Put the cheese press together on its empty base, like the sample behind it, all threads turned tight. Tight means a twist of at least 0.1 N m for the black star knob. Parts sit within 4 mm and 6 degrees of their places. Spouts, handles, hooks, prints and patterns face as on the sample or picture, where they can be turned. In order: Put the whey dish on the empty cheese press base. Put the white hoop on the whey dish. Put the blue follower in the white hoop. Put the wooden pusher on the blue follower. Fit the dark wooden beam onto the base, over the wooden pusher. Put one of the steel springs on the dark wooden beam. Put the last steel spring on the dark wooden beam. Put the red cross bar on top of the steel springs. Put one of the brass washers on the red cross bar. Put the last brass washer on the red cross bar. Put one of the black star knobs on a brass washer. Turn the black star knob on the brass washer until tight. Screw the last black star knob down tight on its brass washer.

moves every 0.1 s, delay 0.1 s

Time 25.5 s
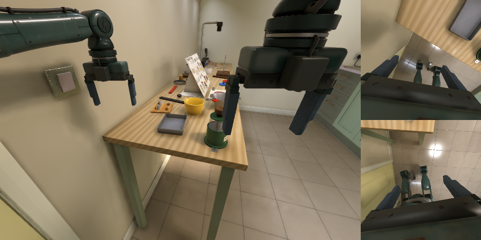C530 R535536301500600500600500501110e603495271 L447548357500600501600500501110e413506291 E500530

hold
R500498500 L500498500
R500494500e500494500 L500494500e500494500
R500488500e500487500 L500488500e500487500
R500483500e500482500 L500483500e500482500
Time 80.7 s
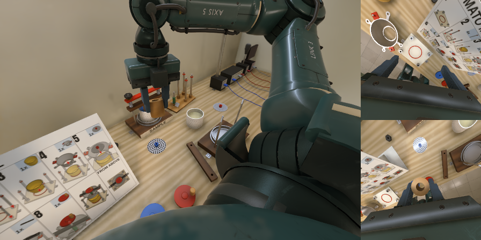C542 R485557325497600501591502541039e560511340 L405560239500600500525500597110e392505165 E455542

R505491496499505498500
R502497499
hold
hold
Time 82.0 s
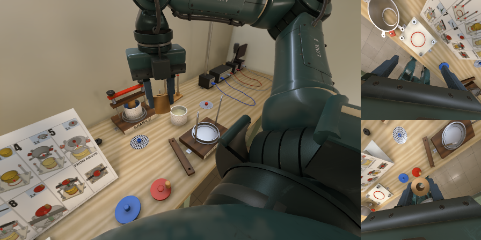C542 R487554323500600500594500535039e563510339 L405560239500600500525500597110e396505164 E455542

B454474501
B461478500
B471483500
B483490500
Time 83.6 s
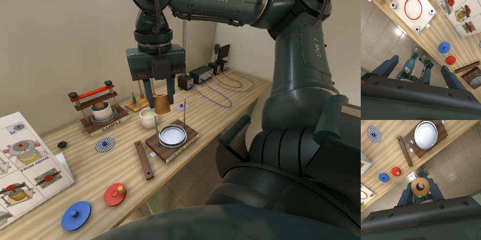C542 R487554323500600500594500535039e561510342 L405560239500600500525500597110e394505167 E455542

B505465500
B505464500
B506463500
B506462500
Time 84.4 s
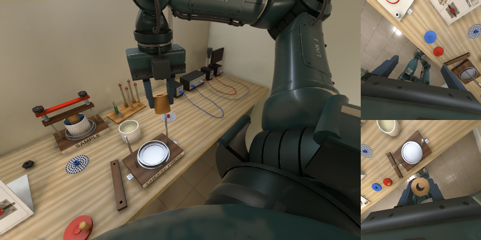C542 R487554323500600500594500535039e560510340 L405560239500600500525500597110e392505165 E455542

B505466500
B505468500
B505471500
B504473500
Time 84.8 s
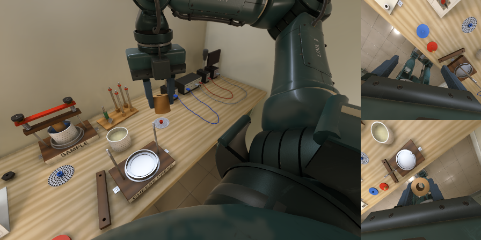C542 R487554323500600500594500535039e561510341 L405560239500600500525500597110e393505166 E455542

B503476500
B503479500
B503483500
B502486500
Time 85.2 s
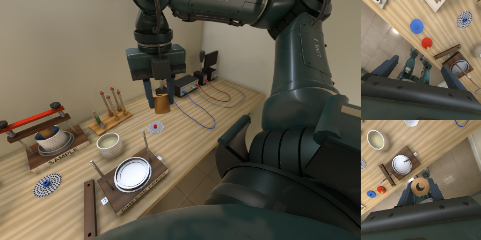C542 R487554323500600500594500535039e560510341 L405560239500600500525500597110e393505166 E455542

B502490500
B501494500
hold
hold
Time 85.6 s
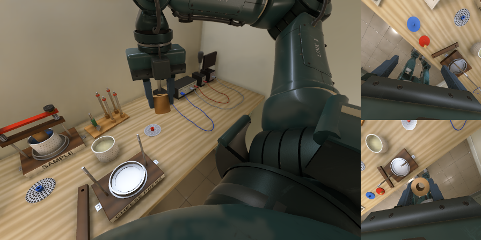C543 R487554323500600500594500535039e560510340 L405560239500600500525500597110e392505165 E455542

hold
hold
hold
E502500
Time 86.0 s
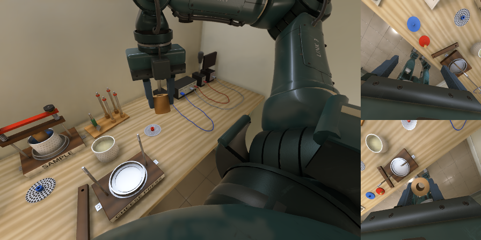C542 R487554323500600500594500535039e560510340 L405560239500600500525500597110e392505165 E455542

E518500
E546500
E580500
E609500
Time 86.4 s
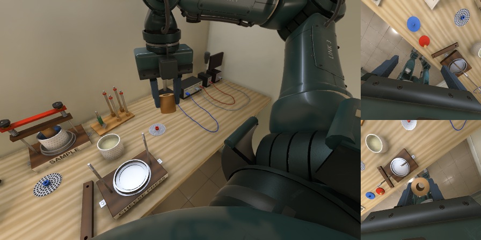C542 R498554324500600500597500524039e572510333 L407560250500600500536500593110e386505178 E461542

E626500
E628500
E614500
E585500
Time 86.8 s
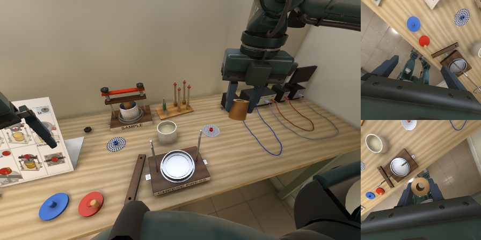C542 R547554312500600500596500472039e615510282 L431560295500600500578500563110e376505242 E492542

hold
hold
hold
hold
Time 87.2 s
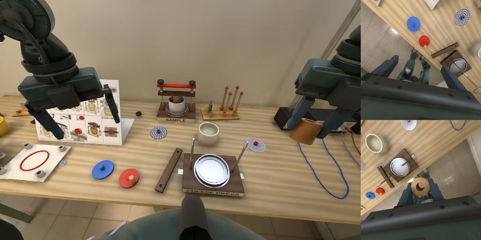C542 R565554300500600500587500451039e624510255 L447560308500600500590500544110e383505270 E505542

hold
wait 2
L509505505501503500500
L519510511502506499500
L529515518502509499500
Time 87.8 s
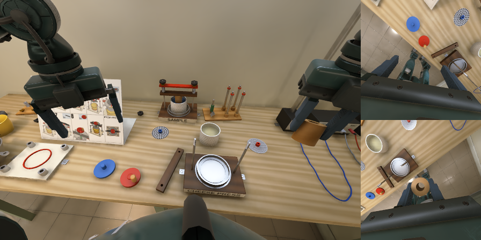C542 R565554299500600500587500451039e625510255 L451562310500600501591500540110e386504274 E505542

L536518523503511498500
L540521525504512498500e532493531
L542522526505513498500e535495531
L543522526505513498500e537500531
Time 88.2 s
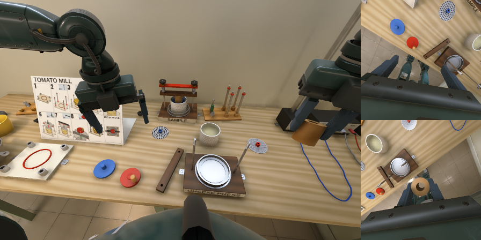C542 R565554299501600500587500451039e625510255 L466570320503600505597496524110e400501288 E505542

L543521526505513498500
L542522527505513499500
L542522527505513499500
L543522527506513499500
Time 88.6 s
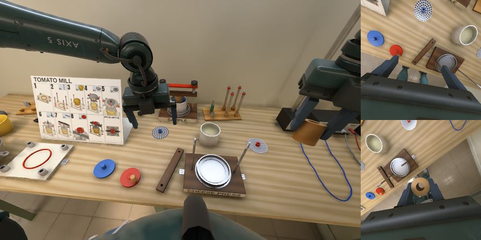C542 R565553299500600500587500451039e625510255 L485580332506599511600494504110e417505301 E505542

L543522526506513499500e540513520
L542522526506513499500e540515517
L542521527506513500500e540518515
L542521527506513500500e541521513
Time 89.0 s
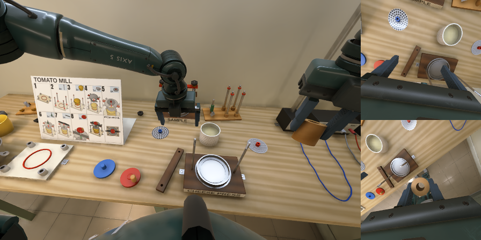C542 R565554299500600500587500451039e624510255 L504589343509598517598494484110e435512309 E505542

L543522527506513500500
L543523527506513500500
L541523527506513500500
L536524524506512501500
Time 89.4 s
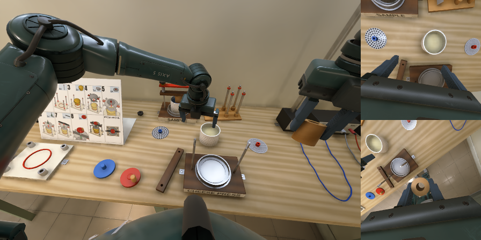C542 R565554299500600500587500451039e624510255 L523599355512597523593496464110e453524313 E505542

L529526519505510501500
L516524511504506500500
L505519505
L500510503501501500500
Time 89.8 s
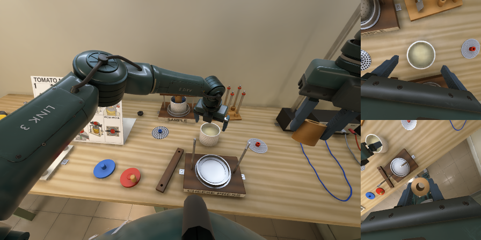C542 R565554299500600500587500451039e624510255 L533610361515595527588500453110e463534313 E505542

L499503501
hold
hold
hold
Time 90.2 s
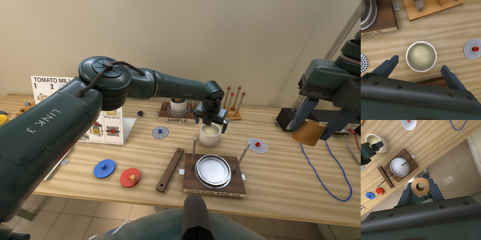C542 R565554299500600500587500451039e625510255 L533612362515595527588500452110e463534313 E505542

hold
L502507503
L503513505
L504516505501499500500
L503516505
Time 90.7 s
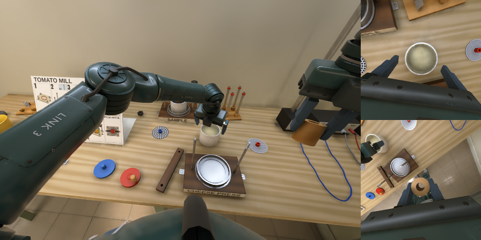C542 R565554299500600500587500451039e625510255 L534616363514595527588500453110e465538312 E505542

L502516505500500500500
L502514504
L503512503
L502511503
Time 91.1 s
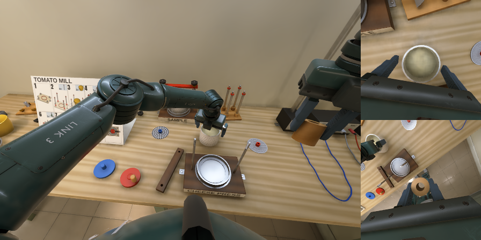C542 R565554299500600500587500451039e625510255 L535622365514595527588500453110e468544311 E505542

L501507502
hold
hold
hold
L500499500500500500497
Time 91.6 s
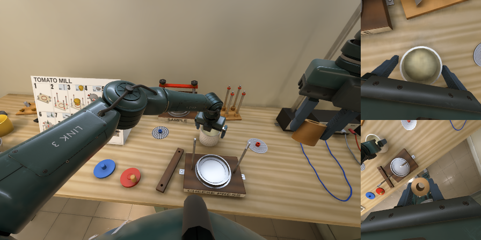C542 R565554299500600500587500451039e625510255 L535624366514595527588500453110e469546311 E505542

hold
L500500500500500500497
hold
L500500500500500500497
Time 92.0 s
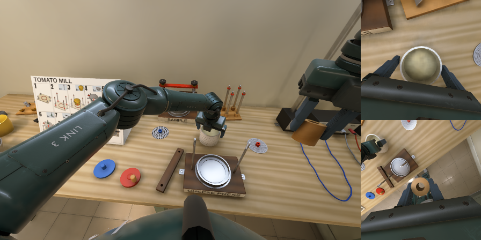C542 R565554299500600500587500451039e625510255 L535624366514595527588500453104e469546311 E505542

L500500500
L500500500500500500497
hold
L500500500500500500497
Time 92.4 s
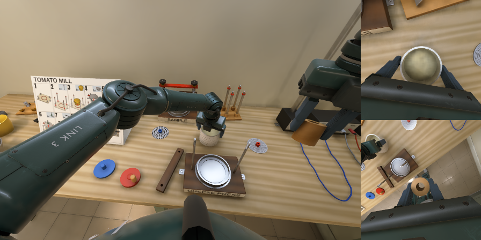C542 R565554299500600500587500451039e625510255 L535624366514595527588500453098e469546311 E505542

hold
L500500500500500500497
hold
L500500500500500500497
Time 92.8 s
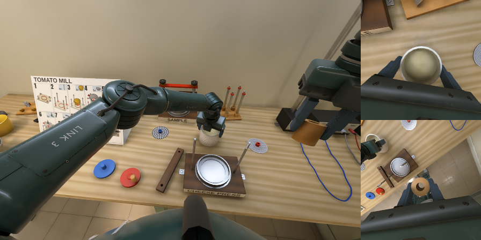C542 R565554299500600500587500451039e625510255 L535624366515595527588500453091e469546311 E505542

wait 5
L500490500
L500479499
L499473493500497500500
L498473483499493500500
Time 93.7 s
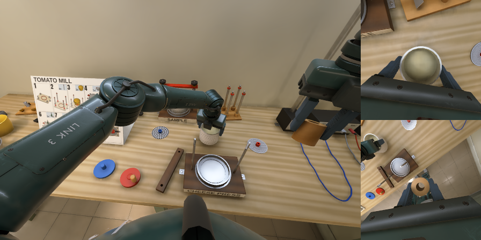C542 R565554299500600500587500451039e624510254 L535619365514595527588500453091e467540311 E505542

L498475471499488500500e491465500
L496479460499483500500e496462498
L495482455499481501500
L495482455499481501500
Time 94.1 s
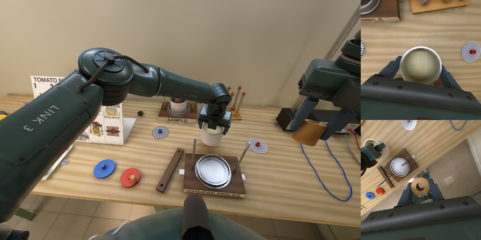C542 R565554299500600500587500451039e625510255 L534609351508595528596500472091e465525311 E505542

L496482455499482500500
L496481455499482500500
L496482455500481500500
L496484455501481500500
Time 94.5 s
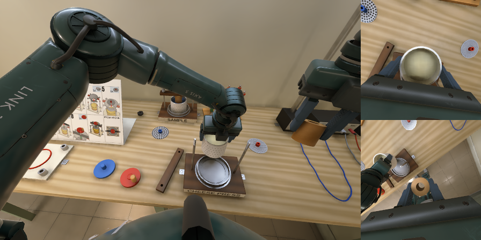C542 R565554299500600500587500451039e625510255 L532601331500596529600500500091e466513307 E505542

L496489458501482501500e512479486
L497495465501484501500e514486488
L500506479500490500500e511498495
L501513493e505510503
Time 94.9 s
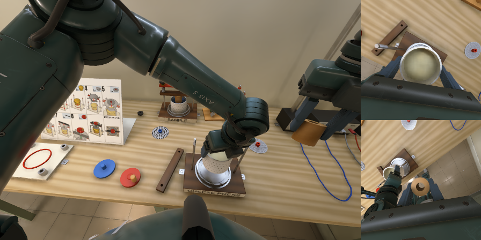C542 R565554299500600500587500451039e624510255 L531598315492595530597500525091e471507302 E505542

L500510500
L500503501500500500500
L500499500
hold
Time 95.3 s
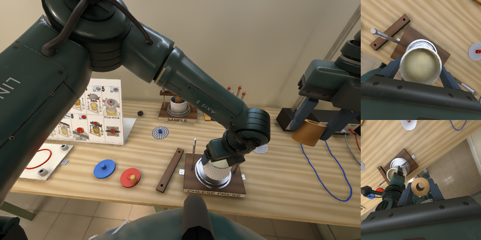C542 R565554299500600500587500451039e625510255 L531602314492595529596500527091e472510303 E505542

L500500501
L501508505e499513506
L501517509e498523510
L501521511e500524509
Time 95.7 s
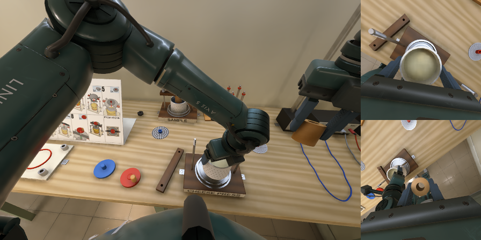C542 R565554299500600500587500451039e625510255 L531604316492595529596500527091e471515306 E505542

L501521510501500500500e501522507
L501517505e502519505
L500512501e500515504
L500506500
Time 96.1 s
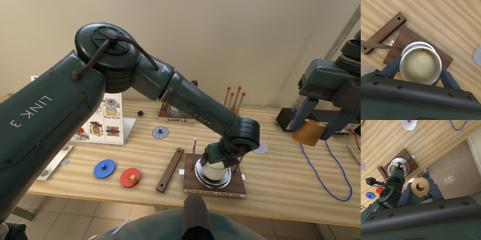C542 R565554299500600500587500451039e625510255 L532613319492595530596500527091e471524308 E505542

hold
hold
hold
L500500499
L500502500
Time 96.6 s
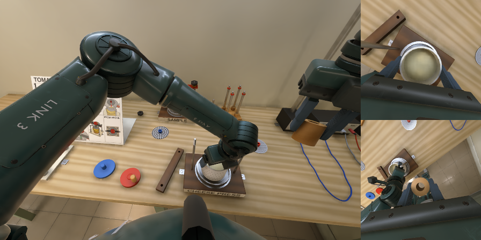C542 R565554299500600500587500451039e625510255 L532614319492595530596500527091e471524308 E505542

L500503500
L501503500e498506502
L500503500e498510503
L500503500e497510503
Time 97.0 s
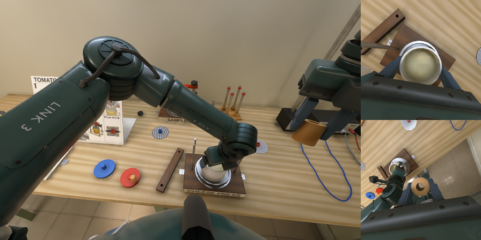C542 R565554299500600500587500451039e624510255 L532616319492595530596500527091e471527309 E505542

L500502500e498507502
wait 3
L500499500
hold
hold
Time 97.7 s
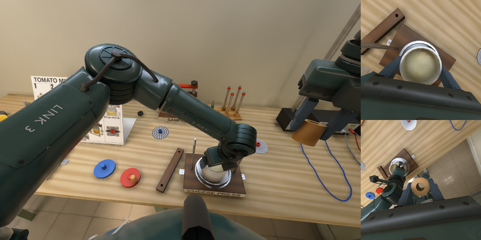C542 R565554299500600500587500451039e625510255 L532616319492595530596500527091e470529310 E505542

hold
L500500500500500500514
hold
hold
hold
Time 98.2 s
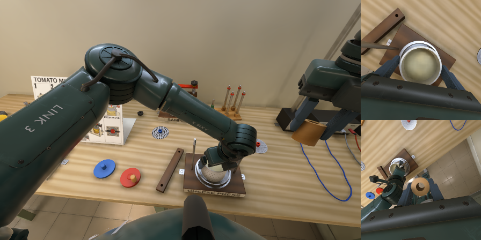C542 R565554299500600500587500451039e625510255 L532616319492595530596500527105e470529310 E505542

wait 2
L500491500
L500481500
L499474500
L497473498
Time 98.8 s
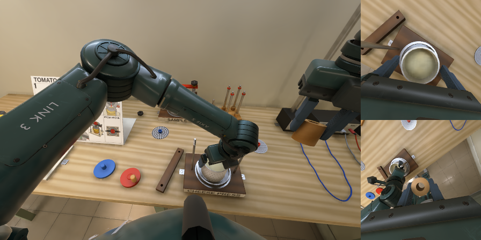C542 R565554299500600500587500451039e625510255 L532611319492595530596500526105e468524309 E505542

L487480488498500500500
L475489477497499499500
L466497471497499498500
L462503469497499499500
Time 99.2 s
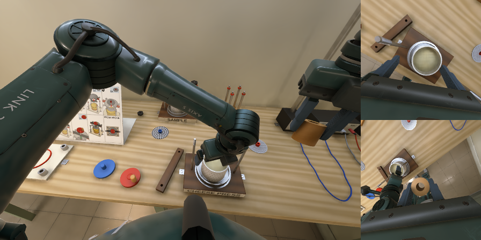C542 R565554299500600500587500451039e625510255 L524603312493596528596499527105e459518310 E505542

L457505472496498499500
L454505479495498499500
L451505489495498499500
L449505499496498499500e450497497
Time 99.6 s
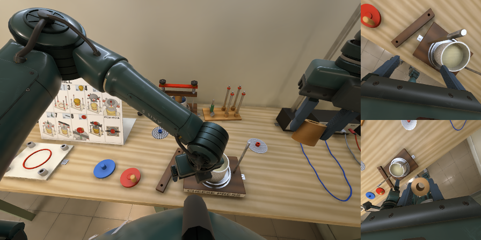C542 R565554299500600500587500451039e624510255 L505605302495597522596499529105e442517312 E505542

L450505507496499499500e446497493
L451505512496499499500
L451505514496499500500
L451504514496499500500
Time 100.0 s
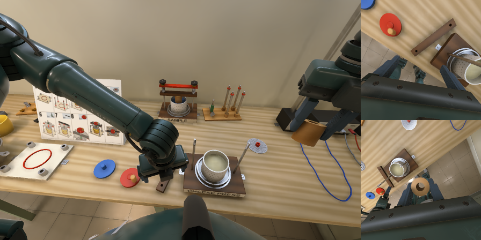C542 R565554299500600500587500451039e625510255 L483608305496599516595498531105e417517306 E505542

L452504515496498499500e445511475
L452504515497498499500e444519470
L451505515497499499500e446526465
L451504515496499500500e454524464
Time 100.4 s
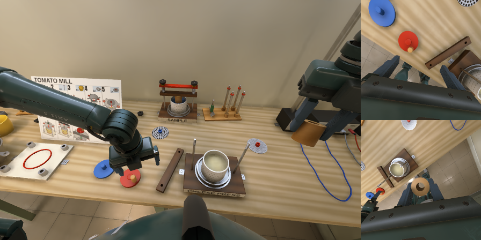C542 R565554299500600500587500451039e625510255 L461609311498599511594498533105e392525293 E505542

L451504515496498500500e463521464
L452504515497498499500e469517464
L452506515497499499500
L453507515497499500500
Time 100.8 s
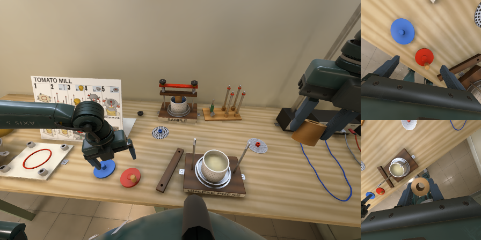C542 R565554299500600500587500451039e625510255 L439611318500600505593499535105e377533277 E505542

L458511513497499500500
L466514510497499500500e493512488
L480517506
L493516503
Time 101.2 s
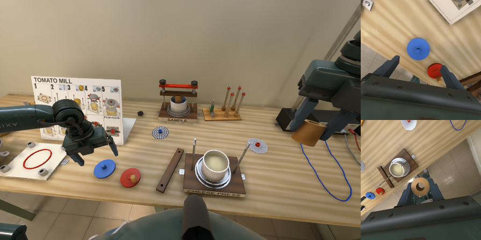C542 R565554299500600500587500451039e625510255 L422617323500600500593500537105e374537271 E505542

L499510501500500500500
hold
hold
hold
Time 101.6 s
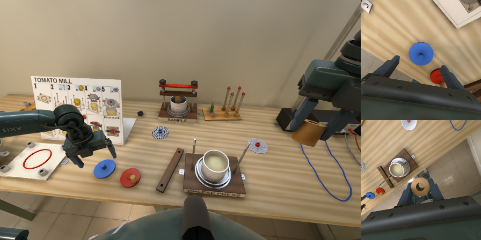C542 R565554299500600500587500451039e625510255 L422620323500600500593500537105e374538272 E505542

L501502500500500500460
L501505501500500501460
L500507501500500501460
L499508501500500500460
L499509500501500500460
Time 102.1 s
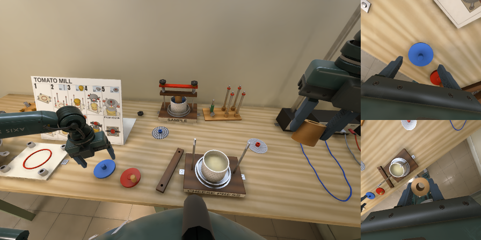C542 R565554299500600500587500451039e625510255 L422623323500600499593500537081e375538273 E505542

L500511500501500500461
L501514500
L500517501
L500517501
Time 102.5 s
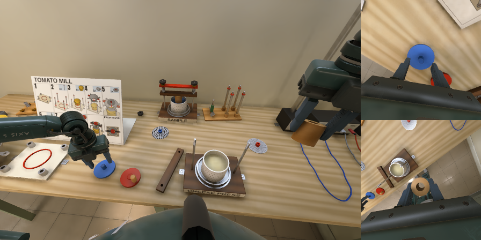C542 R565554299500600500587500451039e625510255 L422628324500600500593500537045e376540275 E505542

L500515500
L500509500
hold
hold
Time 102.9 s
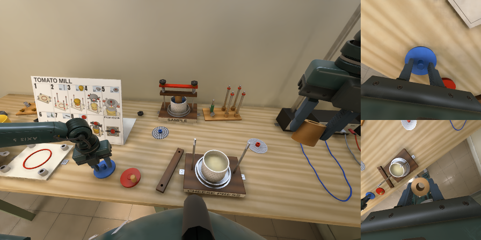C542 R565554299500600500587500451039e625510255 L422634324500600500593500537038e377541276 E505542

hold
L500500500500500500475
hold
hold
hold
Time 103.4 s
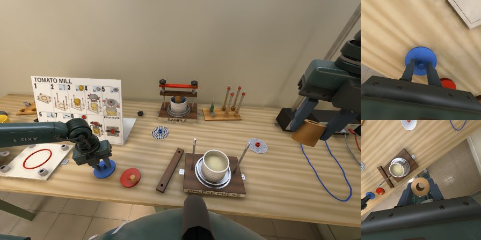C542 R565554299500600500587500451039e625510255 L422634324500600500593500537021e377541276 E505542

hold
hold
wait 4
L500490500
L501480500
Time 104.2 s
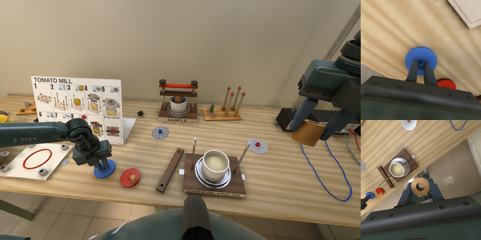C542 R565554299500600500587500451039e625510255 L422633324500600500593500537016e376541276 E505542

L505475498
L512473495
L525474490
L537475486500501500500
